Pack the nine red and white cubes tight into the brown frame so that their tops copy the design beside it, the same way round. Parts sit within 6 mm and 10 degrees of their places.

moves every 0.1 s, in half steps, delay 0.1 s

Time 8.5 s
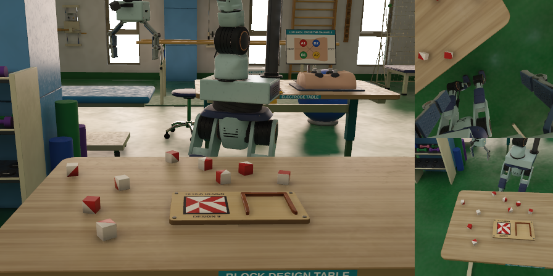C515 R442534625500600500405500532138e512433668

hold
B504498505
B514495517
B528490534
B541486549
B552483560
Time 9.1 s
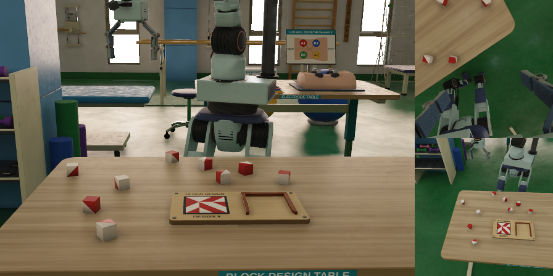C515 R442534613500600500403500525138e509433663

B556482565
B556483566
B552484562
B544486552
B533489540
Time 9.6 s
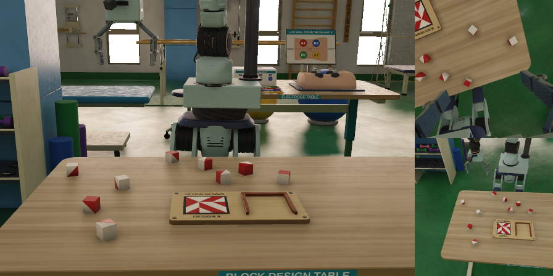C515 R446534569500600501400500502138e500433634

B519493523
hold
hold
hold
hold
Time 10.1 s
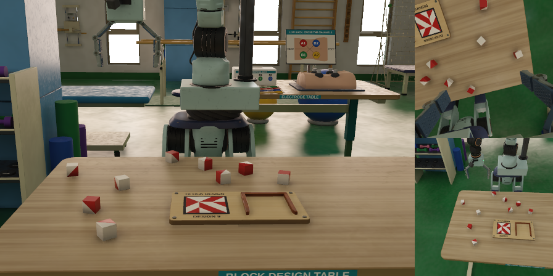C515 R449534558500600501400500496138e498433623

hold
hold
R490510502500500500460
R478524502496500499460
R460548505487496496460
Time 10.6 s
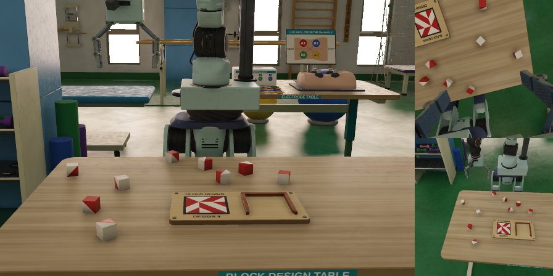C515 R447536559500600500400500496136e498433623

R447570509477494496460
R437586511468492493460
R431594512464490494460
R425598515461492495464
R427598514461492496500
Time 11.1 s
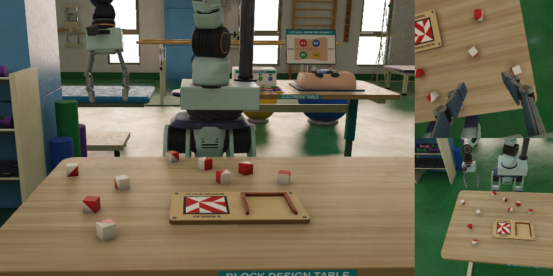C515 R432557561507597476401505488070e488436617

R428602516461492496500
R429602514461492496500
R431594512461492496500
R435586509463492498500
R446572507469494499500
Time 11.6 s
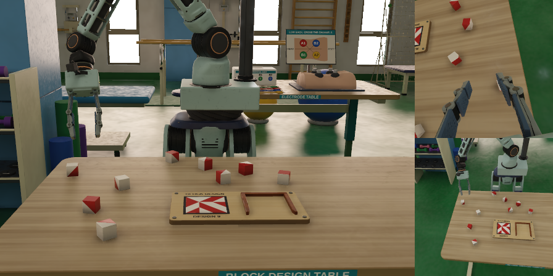C515 R413583564515582444402504479056e456452614

R458558505476496500500
R472538503482498501500
R482522501488500500500
R492510499
hold
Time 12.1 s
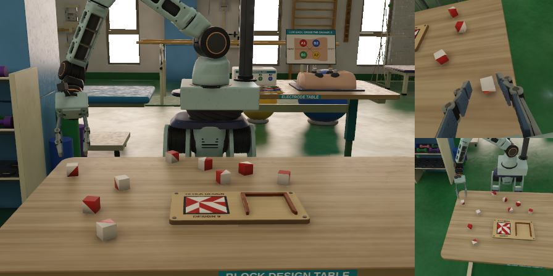C515 R404595565517570431403500476056e436469619

hold
R500500502
hold
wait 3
R500500502
hold
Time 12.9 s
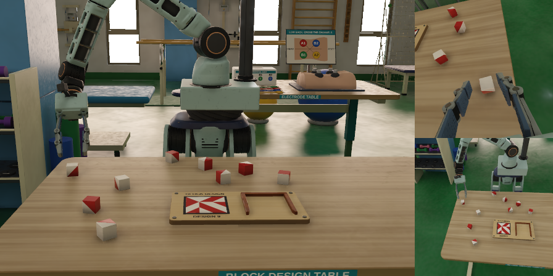C515 R404595565517571431403500477056e435469619

hold
hold
R499512496
R499524494500502500500
R499536494
R497540496e484530491
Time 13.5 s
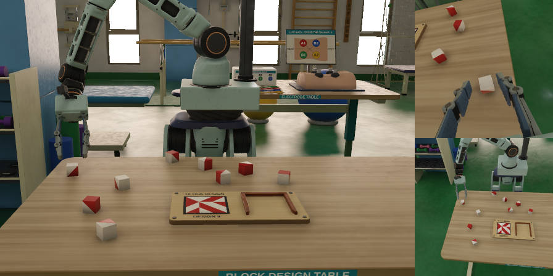C515 R404597565517571431403500477056e434471619

R500538498e486528490
R500528498
R500516500
R500510500
R500504500
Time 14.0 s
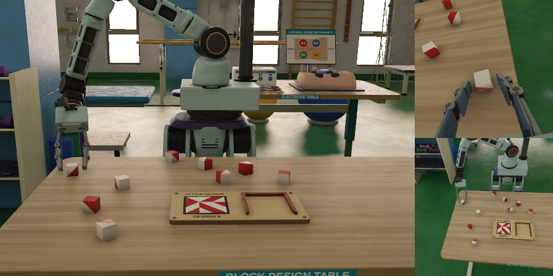C515 R404606564516570431403500477056e431477618

hold
R500500500500502500464
hold
hold
hold
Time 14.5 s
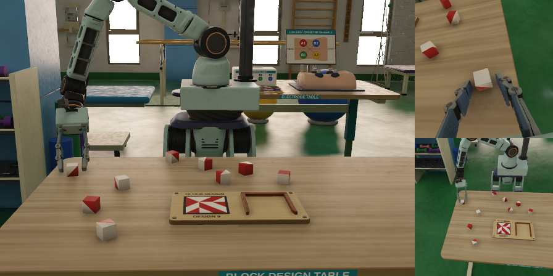C515 R404606564516571431402500478048e430478618

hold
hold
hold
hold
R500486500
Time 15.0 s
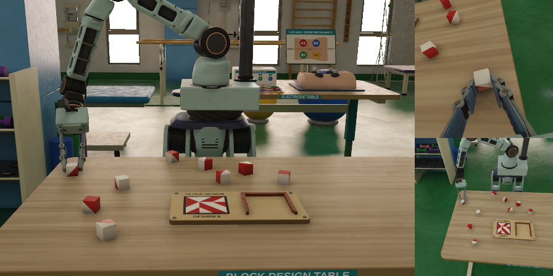C515 R404606564516571431402500478031e430478618

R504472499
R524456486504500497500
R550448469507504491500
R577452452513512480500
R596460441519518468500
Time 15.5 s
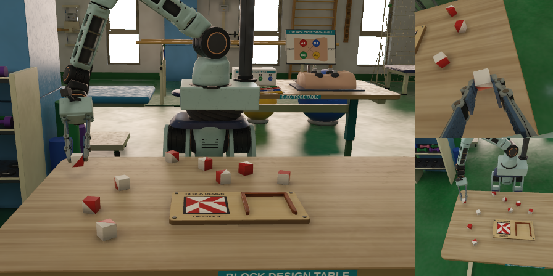C515 R411597560517572433402506481032e437469616

R601470436524522463500
R602476434528524461500
R602482434530526460500
R603484436530526462500
R604486434532528462500
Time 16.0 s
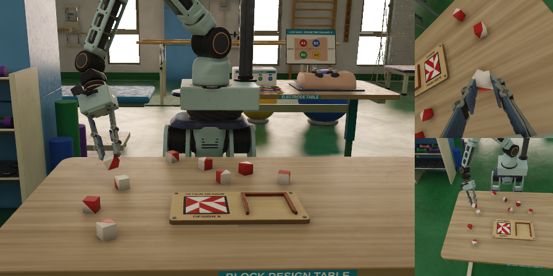C515 R439590543530579447409540508031e454458603

R604490434532528464500
R602492434533528466500
R602494434535528468500
R600496434535528470500
R602496434536528472500e557522444
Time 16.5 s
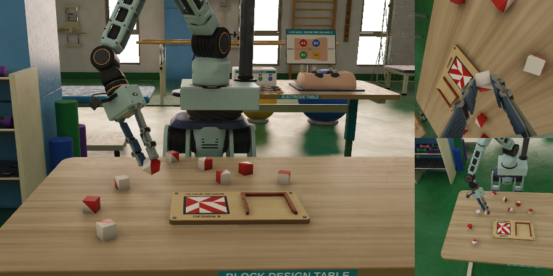C515 R464587527543582462428556542031e470458589

R600498434538530471500
R600500432538530473500
R602502432540530475500
R604502432541528477500
R602504432541528477500
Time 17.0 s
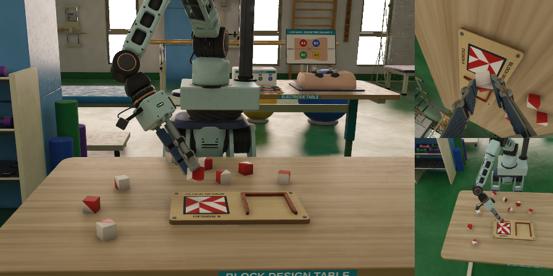C515 R495587506557580482461546580031e485466574

R600508432541528479500
R598510435541528481500
R595510437542526483500
R580510446536522486500
R564512457529518489500
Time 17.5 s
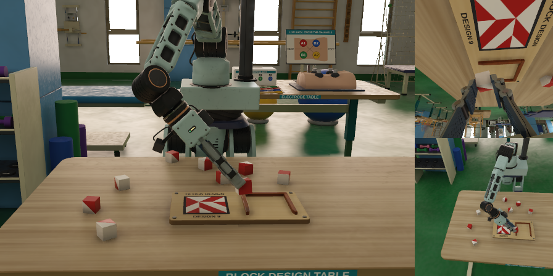C515 R521589489567574499487514598031e495485560

R544510470519512491500
R527506479511508494500
R512502490506506497500
hold
hold
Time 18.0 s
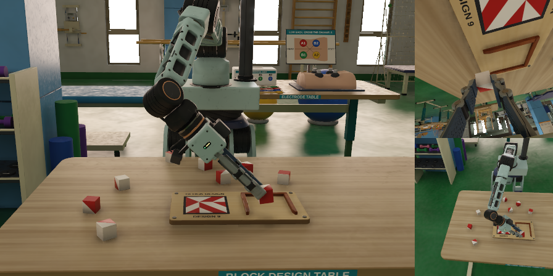C515 R530591483571570503496500600031e498499555

hold
hold
hold
R494490499501500508500
R488482500500500514500
R486488500498500514500
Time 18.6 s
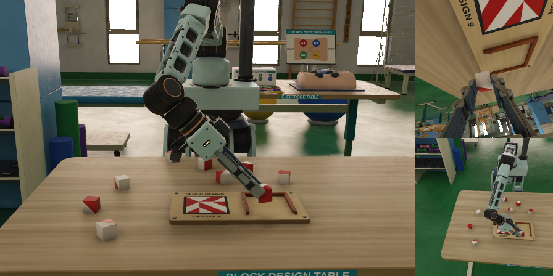C515 R529590483569573503496500600031e498497556

R488504500498502512500
R492508499
R498502498500500502500
hold
hold
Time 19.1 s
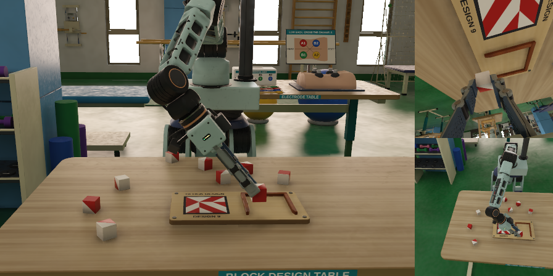C515 R526590483563577502497501600031e501493557

hold
hold
R502510502
R502520502
R502530500
R500532498
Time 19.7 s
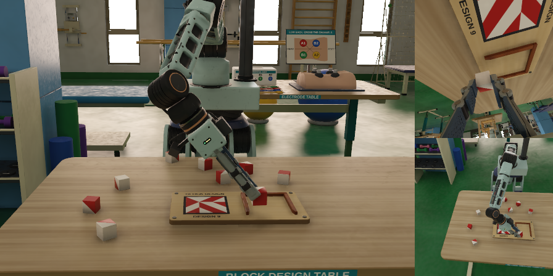C515 R527593483563577502496500600031e501495556

R500532500
R500528500
R500520500500500502500
R498514500
Re508506499
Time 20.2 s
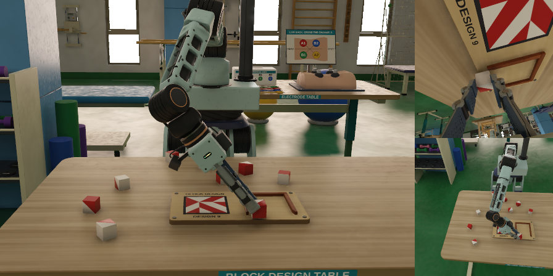C515 R527600483563578502496500600031e500500555

hold
hold
hold
R500500500
hold
R500500500500500500510
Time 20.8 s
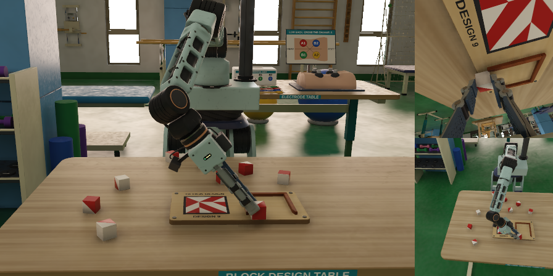C515 R527600483563578502496500600031e501501555

R500500500500500500506
hold
hold
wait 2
R500488500
R500472500
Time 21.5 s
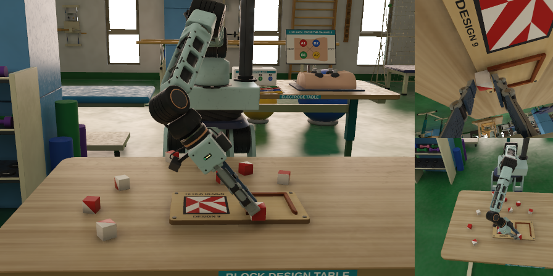C515 R527600483563578502496500600037e501501555

R500456500
R496450499
R468454493497498505500
R437462486492494514519
R411472479484488527500
